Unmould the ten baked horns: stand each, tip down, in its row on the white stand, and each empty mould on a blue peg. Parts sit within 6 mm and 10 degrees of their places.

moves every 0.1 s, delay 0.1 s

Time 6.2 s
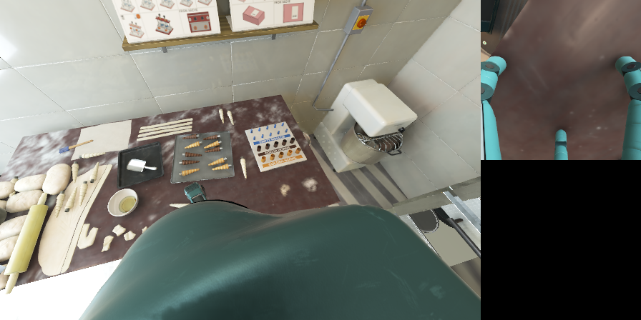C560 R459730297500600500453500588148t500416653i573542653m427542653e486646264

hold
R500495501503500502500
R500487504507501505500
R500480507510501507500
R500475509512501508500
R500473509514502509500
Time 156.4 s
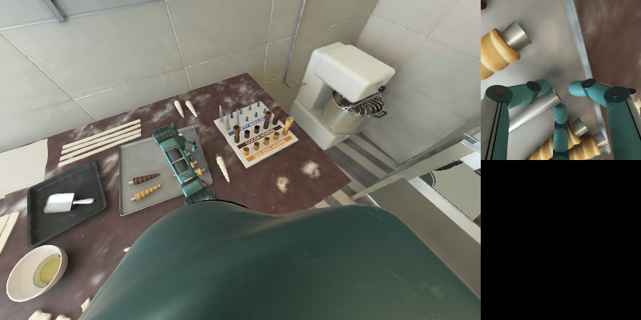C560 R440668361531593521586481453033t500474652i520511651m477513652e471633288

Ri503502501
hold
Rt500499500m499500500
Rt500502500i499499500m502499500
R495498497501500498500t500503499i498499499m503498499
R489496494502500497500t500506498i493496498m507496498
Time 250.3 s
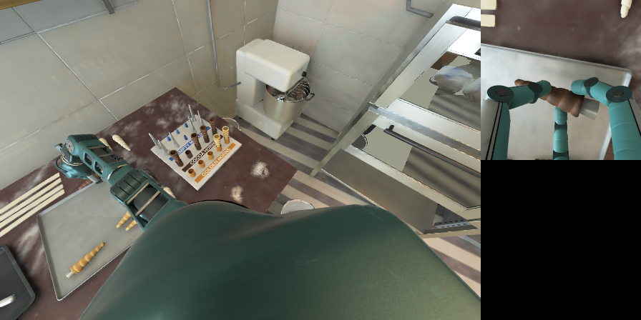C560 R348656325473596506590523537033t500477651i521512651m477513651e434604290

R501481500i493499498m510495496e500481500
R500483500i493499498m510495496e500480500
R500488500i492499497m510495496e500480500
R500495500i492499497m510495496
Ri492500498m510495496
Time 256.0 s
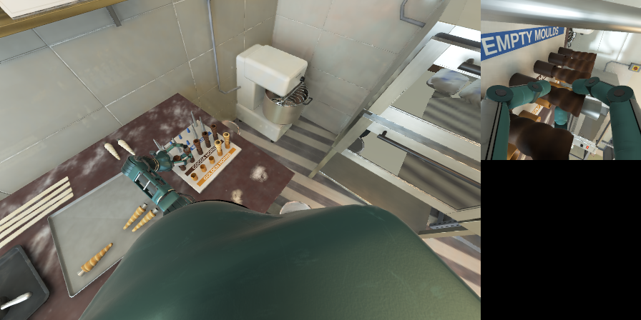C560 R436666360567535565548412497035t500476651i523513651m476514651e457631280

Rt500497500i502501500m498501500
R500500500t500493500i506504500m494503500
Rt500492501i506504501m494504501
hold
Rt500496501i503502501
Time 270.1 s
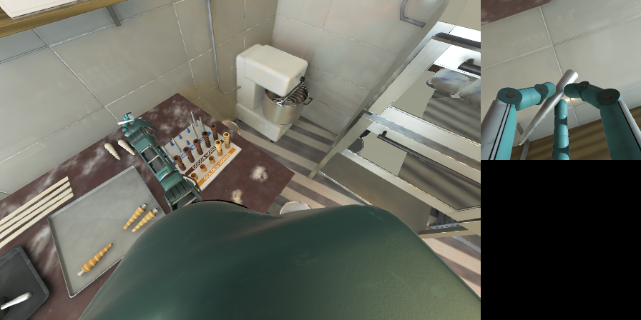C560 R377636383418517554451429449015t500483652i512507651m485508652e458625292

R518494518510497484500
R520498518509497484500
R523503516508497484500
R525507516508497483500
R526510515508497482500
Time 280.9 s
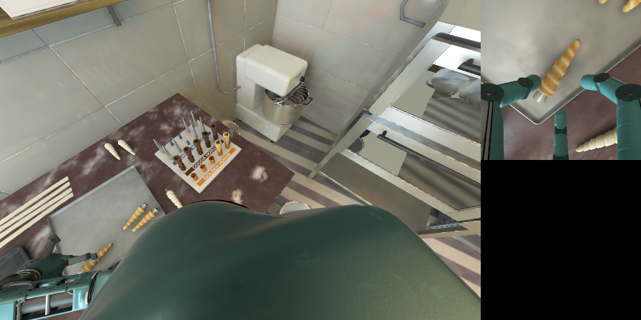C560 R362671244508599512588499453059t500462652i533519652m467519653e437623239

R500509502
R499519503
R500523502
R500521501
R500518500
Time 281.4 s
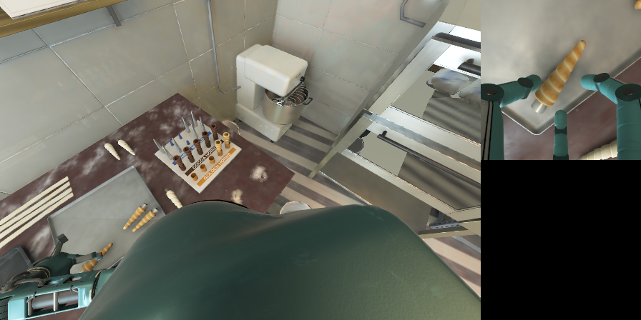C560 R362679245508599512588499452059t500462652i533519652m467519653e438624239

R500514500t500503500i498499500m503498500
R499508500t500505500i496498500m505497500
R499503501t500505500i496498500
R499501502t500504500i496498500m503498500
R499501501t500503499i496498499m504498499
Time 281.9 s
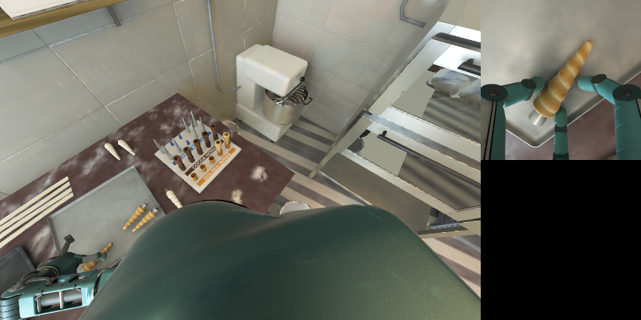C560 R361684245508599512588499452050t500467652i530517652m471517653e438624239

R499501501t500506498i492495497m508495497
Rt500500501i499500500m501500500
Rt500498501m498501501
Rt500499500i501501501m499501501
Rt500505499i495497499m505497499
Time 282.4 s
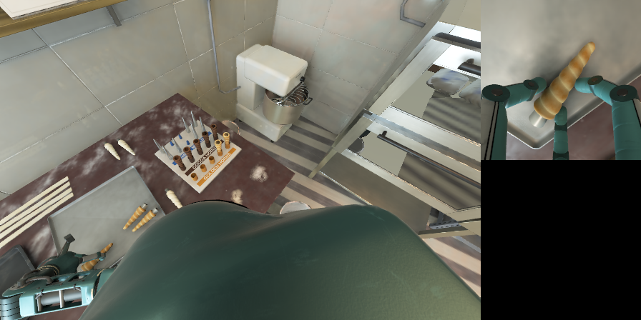C560 R361684246508599512588499452044t500469653i526515652m475515652e437623240

Rt500508498i490494497m509495497
Rt500508497i490494496m510494496
Rt500509497m509495497
Ri493496498
Rt500509497i494496498m506496498
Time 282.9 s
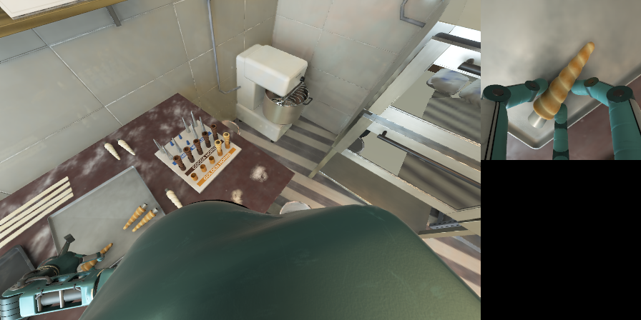C560 R361684246508599512588499452034t500472652i521512650m480512650e437623239

Ri495497499m505496498
Ri495496498m505496498
R500498500
R500488500i496496498m505496498
R500478501500501500500i496496498m505496498
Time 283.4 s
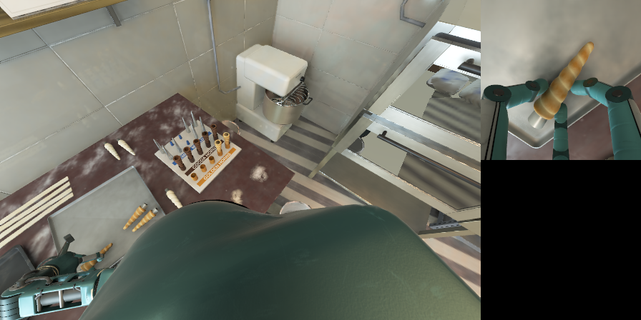C560 R361683245508599512588499452032t500472652i520512651m480511651e437623239

R500475506500504503500i496496498m504496498
R500478513500508507500i496496498m504495498
R500484520499512509500i496496498m504495498
R500488525499515511500t500509497i497495498m504495498
R501490530500515512500i497495498m504495498
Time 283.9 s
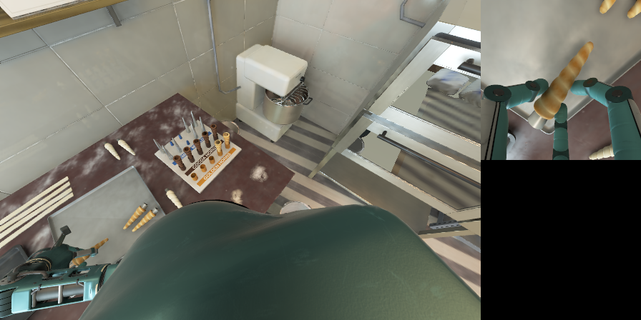C560 R360672252499599511580507441032t500472652i520512651m480511651e440626242

R501491533500515512500i497495498m504495498
R502491535500515512500i497495498m504494498
R503491537500515512500i497495498m504494498
R505491538500514512500i497495498m503494498
R507491538500514512500i497495499m503494498
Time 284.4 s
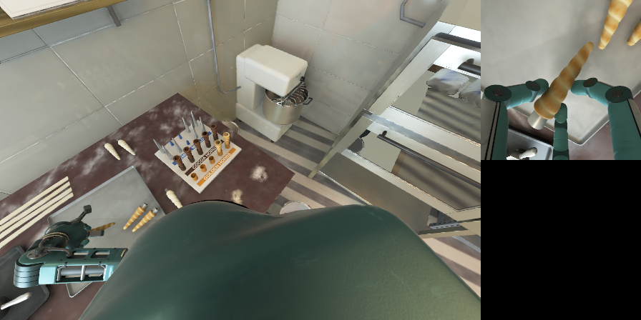C560 R361667270480597513557523421032t500473652i520512651m480511651e446631248

R508490539501515513500i498495499m503494498
R509490539501515513500t500509497i498495499m503494498
R511491540501514512500i497494498m503494498
R512490539501514512500i497494498m503494498
R514490539502514513500i498494498m503494498
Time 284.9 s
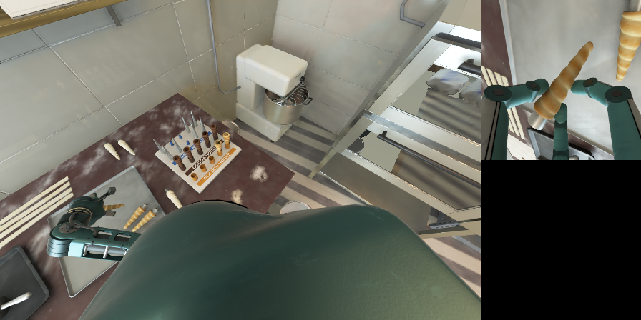C560 R366662292462590522528533410032t500473652i520512651m480511651e454636254

R516489539502514513500i498494498m503494498
R519488539502514513500i498494498m503494498
R521486538503514513500i498494498m502494498
R523485537503514513500i498494498m502494498
R525484536503515513500i498494499m502493498
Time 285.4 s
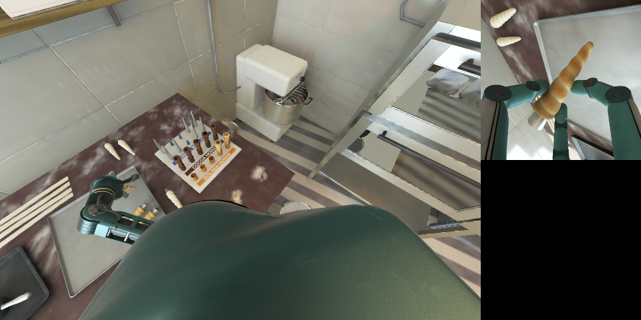C560 R375655313449578536495539408032t500473652i520512651m480511651e462640258

R528483534504515512500i499494499m502493498
R530482533504514512500t500509497i499494499m502493499
R533481532504514512500i499494498m502493498
R536479531505515512500i499494498m502493498
R539479529505515512500i499494498m502493498
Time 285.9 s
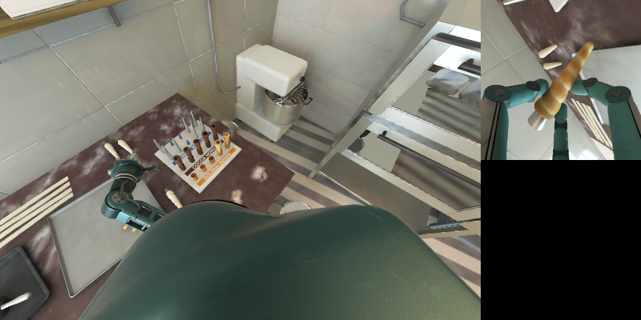C560 R391645331445562555462540417032t500473651i520512651m480511651e470643260

R541480527504515512500i499494499m502493498
R544482524504515511500i499494499m502493498
R546484521504515510500i499494499m502493498
R549489518504514510500i499494499m502493498
R551495516504514510500i499494499m502493498
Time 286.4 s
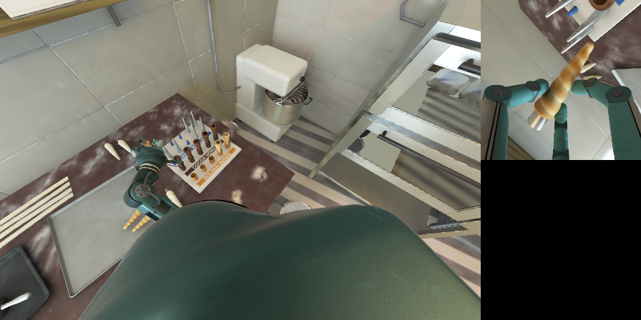C560 R414634345451546574433535434032t500473651i521512651m480511651e479645259

R553503513503514509500i499494499m502493499
R553509511502513509500i499494499m502493499
R551515510502513508500t500509497i499494498m502493498
R549520510502513508500i499494499m502493498
R547525510501513509500i499494499m502493498
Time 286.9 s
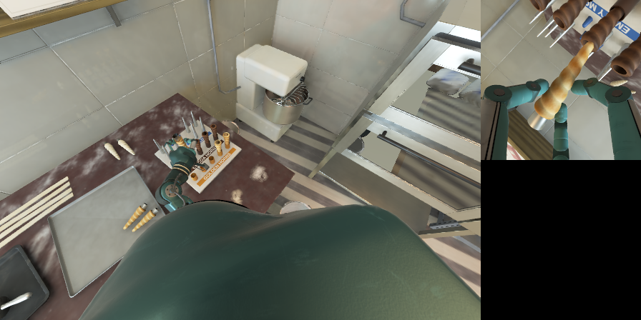C560 R445639353465534587413523456032t500473651i520512651m480511651e494648251

R545528510500513510500i499494499m502493498
R539528508500513509500i499494498m502493498
R531525506501512508500i499494498m502493498
R518515503501507505500i499494499m502493498
Ri499494499m502493498
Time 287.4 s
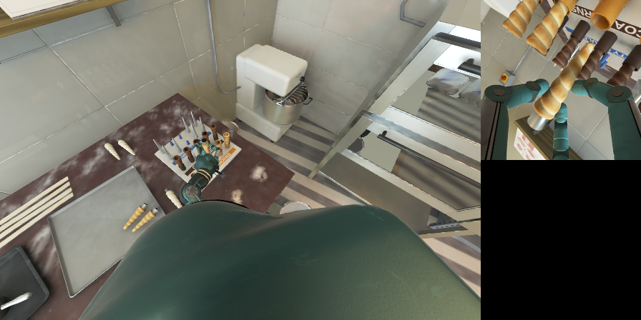C560 R464652357478529593404510474032t500473651i520512651m480511651e498648246

Ri499494499m502493498
Ri499494499m502493498
R499500501i499494499m502493498
R500504501499501499500i499494499m502493498
R500509501i499494498m502493498
R500514501i499494498m502493498
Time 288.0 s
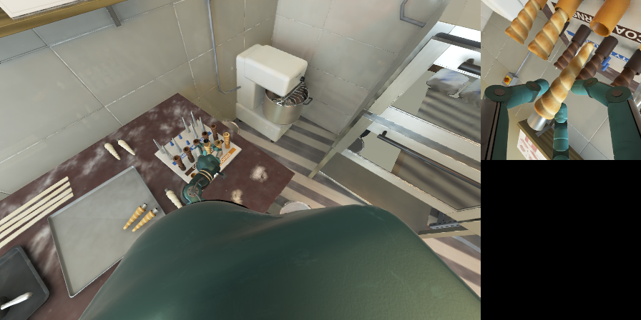C560 R464653357479529593404510475032t500473651i521512651m480511651e498648246

R499518500i499494499m502493498
R500522499i499494499m502493498
R500524500i499494499m502493498
R500520500i499494499m502493498
R500513500i499494499m502493498
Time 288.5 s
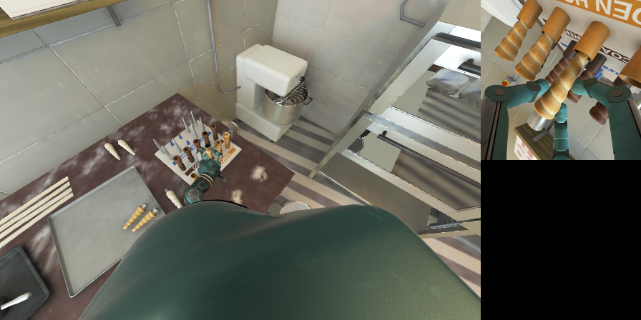C560 R464663357479529593404510475032t500473651i521512651m480511651e498648246

R500506500i499494499m502493498
Ri499494499m502493498
Ri499494499m502493498
Ri499494499m502493498
Rt500507498i499496499m502495499
Rt500502499i500498499m501498499
Rt500499500i501500500m499500500
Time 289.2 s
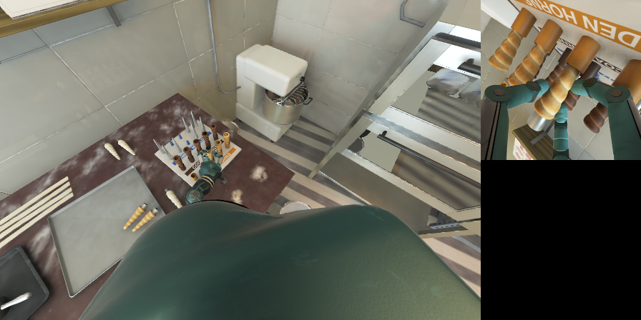C560 R464666357479529593404510475032t500473652i520512651m480511651e498648246

Rt500499500i501501500m499501500
Rt500499500i502501500m498501500
Rt500498500i503502500m498501500
Rt500495500i508504501m493504501
Rt500492500i511506501m492505501
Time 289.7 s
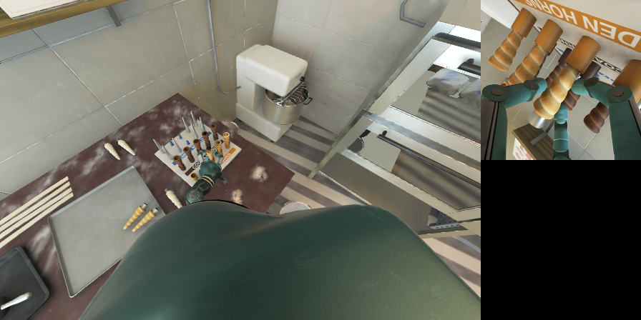C560 R464666357479529593404510475037t500470652i521512651m478513651e498648246

Rt500494500i512507501m493504500
Rt500498500i512507501m495503500
R498500498i512507501
R500493490i511506502
R501485482t500502501i503502502m502499501
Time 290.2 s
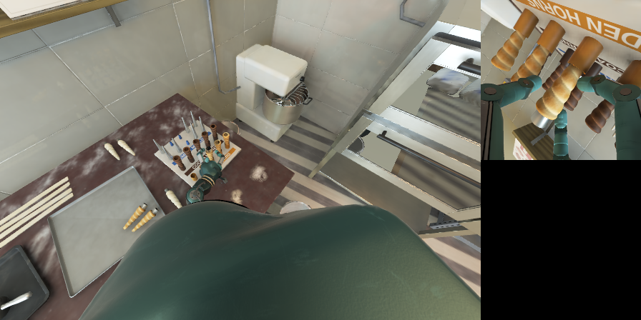C560 R464666357479530593404510475054t500463652i529517651m469518652e498648245

R502481480500500504500t500504501i498499501m503498501
R504480483500501509500t500505500i492495499m504498500
R504483490499502514500t500506500i494497500m504497500
R503487497499503517500i495497500
R502489500500503518500t500503499i497498499m503498499
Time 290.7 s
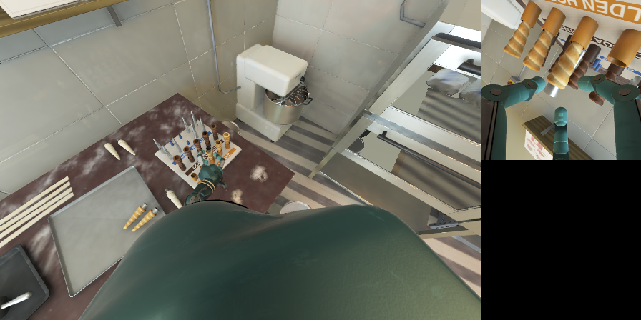C560 R466657349477528593403498476047t500469653i529517653m473516653e503647240

R502488501500503519500t500501500i498499500m501499500
R502487502500504519500i499499500
R502487503500504519500t500499500
R502488504500504519500
R502489505500504519500
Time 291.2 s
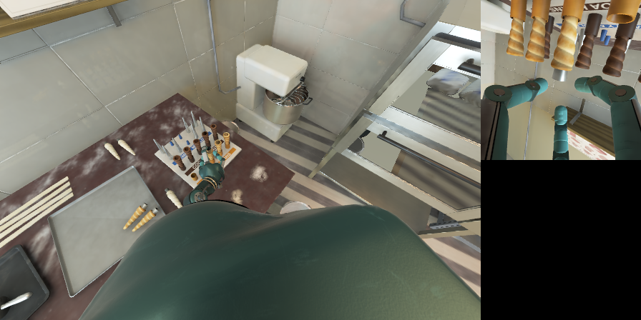C560 R467650349475519595408465482042t500471653i526515653m475515653e503647239

R502490506500503519500
R502490507500503518500
R502490507499504518500
R501491507499504519500
R501492507499504519500
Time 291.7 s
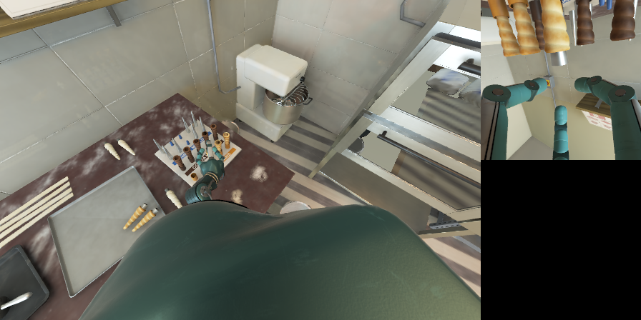C560 R468644353476511596425435489042t500470652i526515653m475515653e501647241

R501493507499503518500
R501493507499503518500
R500494506498503519500
R500494505498503519500
R499494504498503518500
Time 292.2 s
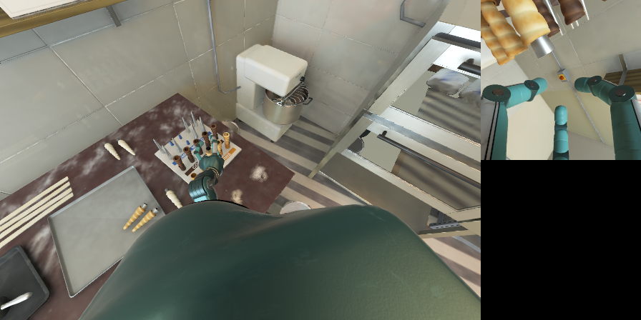C560 R469640356479505598451413494042t500470652i526515653m475515653e498648244

R499494504497503518500
R499494503497502519500
R499495502496502519500
R498496501496501518500
R498497501496501518500
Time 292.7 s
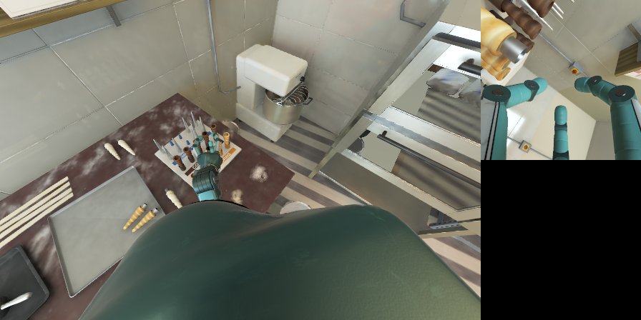C560 R468637358483504598484401501042t500470652i526515653m475515653e497648247

R498498500495501518500
R498499498494501518500
R497501497494501518500
R497502496493502518500
R497503495492501517500
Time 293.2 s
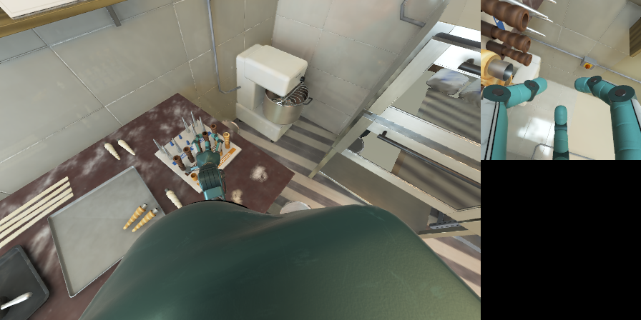C560 R467637358483508598518402511042t500470652i526515653m475515653e497648248

R498504494492501517500
R498506494491502517500
R498508493491502517500
R499509492491502516500
R500511492490502515500
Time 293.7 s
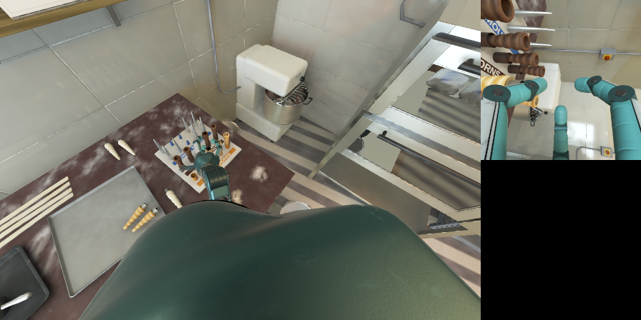C560 R466640354483518597548416524042t500470652i526515653m475515653e497648247

R501513494489502515500
R502515497489503516500
R502515499489503515500
R502514503490503514500
R501513507491503513500
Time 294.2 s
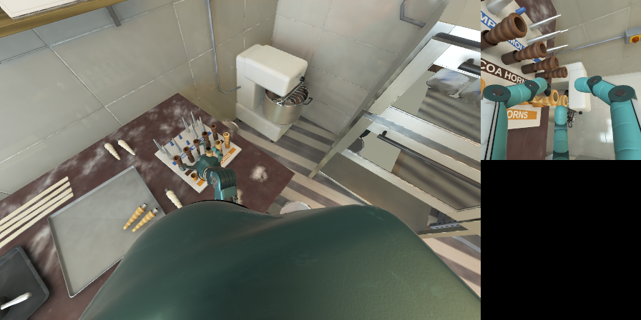C560 R466648352480533592572441536042t500470652i526515653m475515653e497648246

R499511511493502509500
R498508514496500505500
R498504510
R499501504500500500500
hold
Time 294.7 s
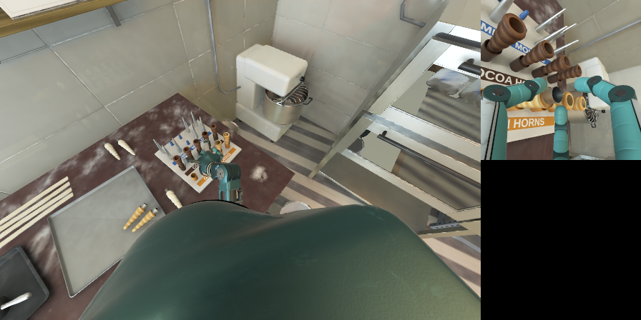C560 R466652357478538590580454539042t500470652i526515653m475515653e496648251

hold
hold
R500501502t500502500i497498500m503498500
R499502504t500508500i492496500m507496500
Rt500512500i490494500m510494500
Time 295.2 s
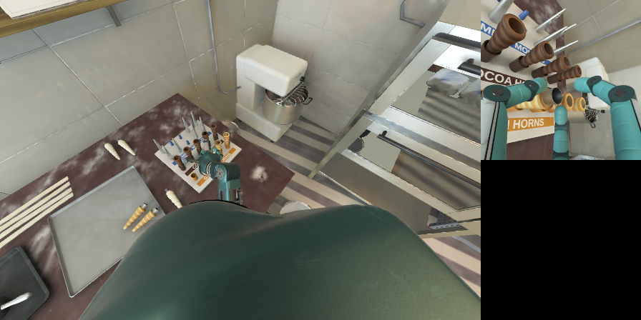C560 R466653357478538590579454539041t500471652i525514653m475514653e496648251

Rt500501500i497498499m503498499
R500500500t500504498i493496497m507496497
Rt500507496i491495495m511494494
Rt500509496i491495495
Ri494497497
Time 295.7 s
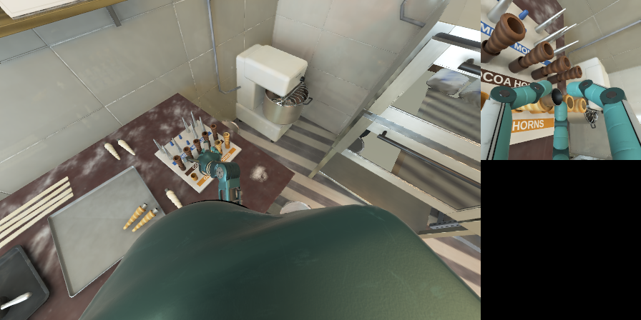C560 R465653358478538590579453539022t500478652i514508650m483510652e496648252

Rt500508497
hold
R500498500
R500490500
R500479500
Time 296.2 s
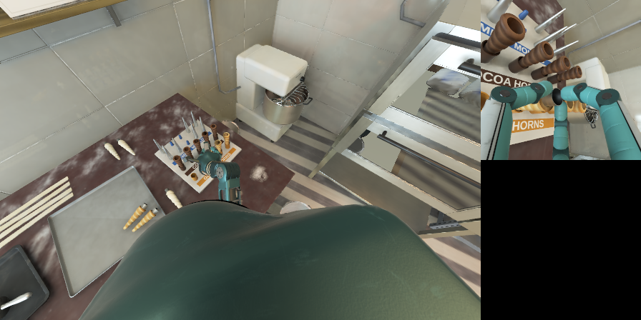C560 R465653358478538590579454539017t500479652i508505647m483510651e496648252

R500465501
R500454501
R500449500
R498449501
R488457503498501501500
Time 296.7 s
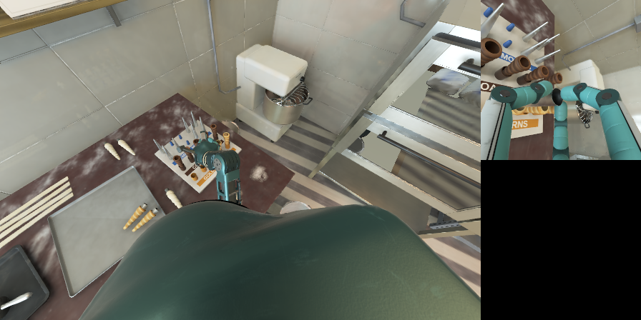C560 R466633358478538590579453539017t500479652i508505647m483510651e496646263

R476468506496501503500
R461483508495501503500m508494496
R452496508494501503500m508494496
R447503506493501503500m508494496
R448507503493501502500m508494496
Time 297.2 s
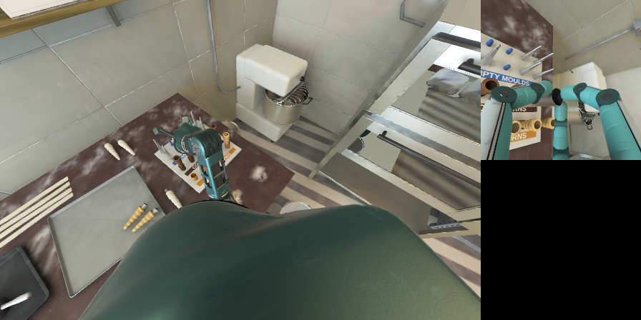C560 R450620361478544587582460541017t500479652i508505647m483510651e488641280

R449512499493500501500m508494496
R450515496493500501500m508493496
R451517492493501501500m508493496
R453519488492501500500m508493496
R454520484493500499500m508493496
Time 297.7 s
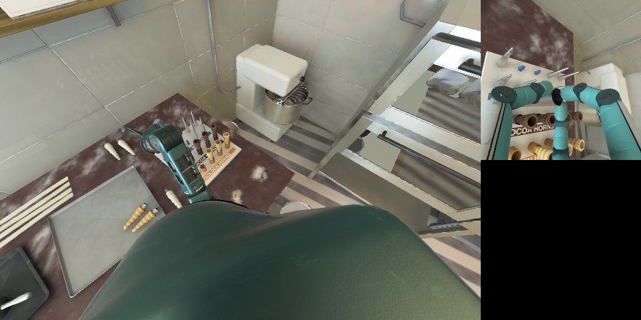C560 R423627360479555581584467544017t500479652i508505647m483510651e474637283

R456521480493500499500m508493496
R457520477494501499500m508493497
R458520475494501498500m508493497
R460520472494501498500m508493496
R462520470495501498500m508493495
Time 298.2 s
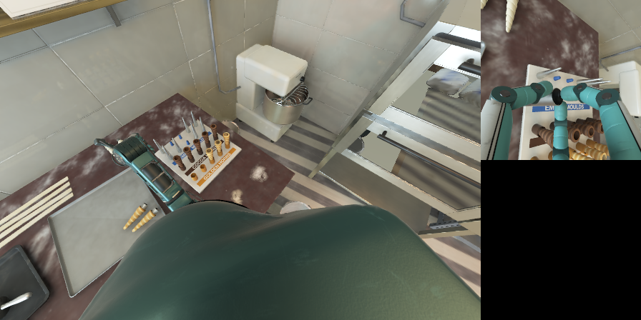C560 R399638349482565574584470546017t500479652i508505647m483510652e463635279

R463519468495501498500m508493495
R464519466496501498500m508493496
R466518464496502497500m507493496
R468518463497502497500m507493496
R469518462497502497500m508493496
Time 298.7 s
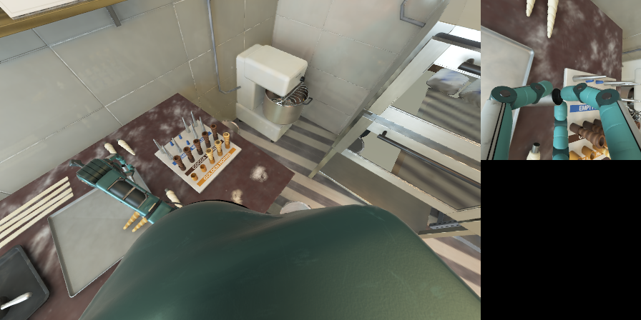C560 R380649331488572569584470546017t500479652i508505647m483510652e453632272

R470520464497502497500m507493496
R475520475496502497500m507492496
R482520488496502497500m507492496
R490518505494501499500m507492496
R496517517492500500500m507492496
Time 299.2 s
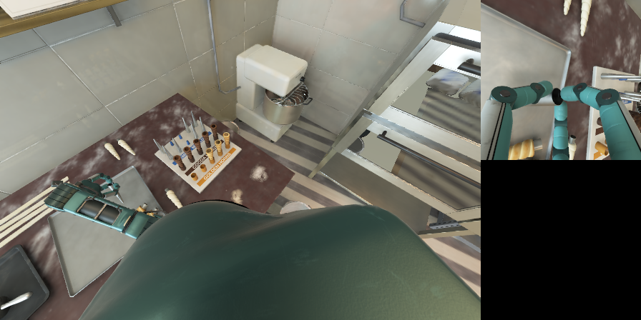C560 R365660316496577564584467544017t500479652i508505647m483510652e443626267

R499519524491500500500m507492496
R499522524490500500500m507492496
R499524521489500499500m507492496
R498526519489499499500m507492496
R499526515490499500500m507492496
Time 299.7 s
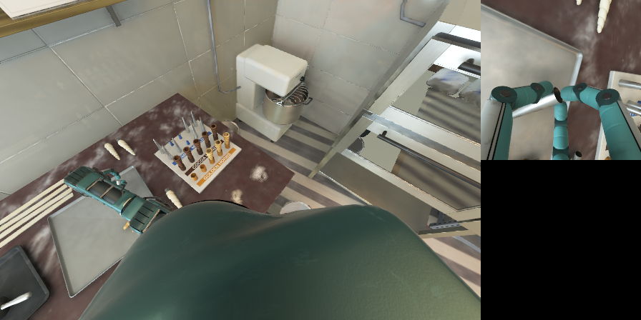C560 R364671326497586551584474548017t500479652i508505647m483510652e440620276

R500525511492500500500m507492496
R500520507493500500500m507492496
R500514503495500500500t500503499i502501501m502496498
R502510501t500497501i505503502m495502502
Rt500495502m493504504
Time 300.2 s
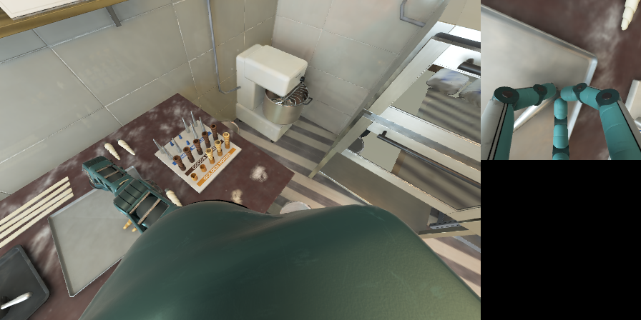C560 R363681332497592539584481551009t500483650i508505647m489507648e433607286

Rt500494502i504503501m492505504
Ri503502501m494504502
Rt500496500i503502500m496502500
Rt500496500i504502500m496502500
Ri505503501
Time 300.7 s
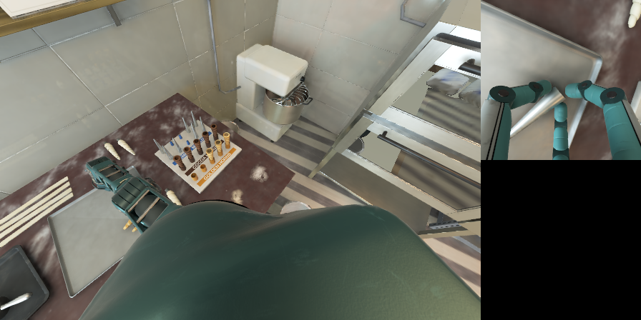C560 R364683331498593538584481552026t500476652i514508649m480511652e434607286

Ri506503502
Ri506503503m498501501
hold
Ri503502501
Ri502501501
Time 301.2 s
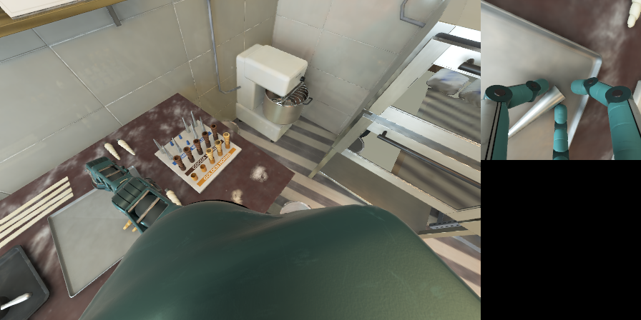C560 R364683331498593538583481552036t500473652i522512652m477513653e434607286

R500500499t500502501i499499501m502499500
R500498495501500500500t500501500i498499500m504498499
R501497490503499500500t500505498i493496497m508495497
R502498488508499501500t500502499i498499499m502499499
R502498488512498502500t500504499i495497498m504498498
